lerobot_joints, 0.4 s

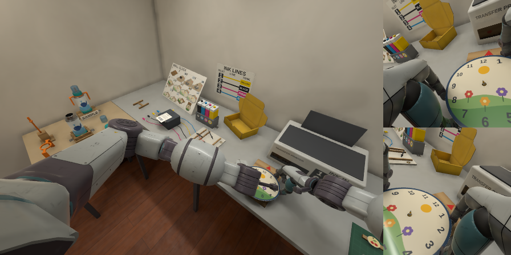R joints 81 59 -99 107 35 -31 66, 653 -201 31, 1 21 -98, 96 27 7, 27, tips 21 25 153, 22 90 154, 9 54 93. L joints 76 28 -96 112 20 -89 107, 598 -29 42, 6 -6 -100, -96 -26 -4, 26, tips 21 -26 154, 22 -90 155, 9 -54 93. Torso joints 533. Base. Camera 151 33 718, 69 29 -66, 39 -92 0
{"right_j1.pos": 80.8, "right_j2.pos": 58.8, "right_j3.pos": -99.2, "right_j4.pos": 107.3, "right_j5.pos": 34.6, "right_j6.pos": -31.2, "right_j7.pos": 65.6, "right_grip.pos": 23, "right_thumb_x.pos": 21.3, "right_thumb_y.pos": 24.8, "right_thumb_z.pos": 153.3, "right_index_x.pos": 21.9, "right_index_y.pos": 90.3, "right_index_z.pos": 154.2, "right_middle_x.pos": 9.0, "right_middle_y.pos": 54.0, "right_middle_z.pos": 92.7, "left_j1.pos": 76.1, "left_j2.pos": 28.3, "left_j3.pos": -95.6, "left_j4.pos": 112.3, "left_j5.pos": 19.8, "left_j6.pos": -89.1, "left_j7.pos": 106.8, "left_grip.pos": 22, "left_thumb_x.pos": 21.3, "left_thumb_y.pos": -25.5, "left_thumb_z.pos": 153.5, "left_index_x.pos": 21.8, "left_index_y.pos": -90.1, "left_index_z.pos": 154.8, "left_middle_x.pos": 8.8, "left_middle_y.pos": -53.9, "left_middle_z.pos": 92.9, "t1.pos": 532.9, "forward.pos": 0.0, "left.pos": 0.0, "turn_left.pos": 0.0}

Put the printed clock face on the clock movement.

{"right_j1.pos": 80.1, "right_j2.pos": 58.5, "right_j3.pos": -99.0, "right_j4.pos": 106.6, "right_j5.pos": 33.9, "right_j6.pos": -30.9, "right_j7.pos": 65.9, "right_grip.pos": 22, "right_thumb_x.pos": 22.4, "right_thumb_y.pos": 25.3, "right_thumb_z.pos": 153.4, "right_index_x.pos": 21.6, "right_index_y.pos": 90.4, "right_index_z.pos": 154.3, "right_middle_x.pos": 8.9, "right_middle_y.pos": 54.0, "right_middle_z.pos": 92.8, "left_j1.pos": 76.1, "left_j2.pos": 28.1, "left_j3.pos": -96.4, "left_j4.pos": 111.7, "left_j5.pos": 19.5, "left_j6.pos": -88.3, "left_j7.pos": 107.2, "left_grip.pos": 22, "left_thumb_x.pos": 21.5, "left_thumb_y.pos": -25.6, "left_thumb_z.pos": 153.5, "left_index_x.pos": 21.6, "left_index_y.pos": -89.3, "left_index_z.pos": 154.7, "left_middle_x.pos": 8.8, "left_middle_y.pos": -54.0, "left_middle_z.pos": 93.1, "t1.pos": 533.2, "forward.pos": -0.1, "left.pos": -0.1, "turn_left.pos": 0.0}
